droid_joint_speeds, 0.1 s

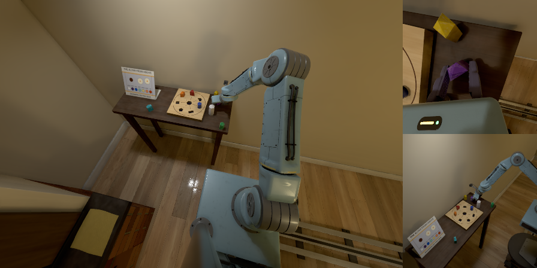R joints -5 54 21 100 -116 15 -84, 658 213 32, 50 20 -84, 38 -92 1, 36. Torso joints 508. Camera 5 200 699, 48 11 -87, 23 -97 0

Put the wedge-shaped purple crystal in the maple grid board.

[-0.01, -0.01, -0.02, 0.00, 0.03, -0.02, -0.01, 0.70, 0.000]
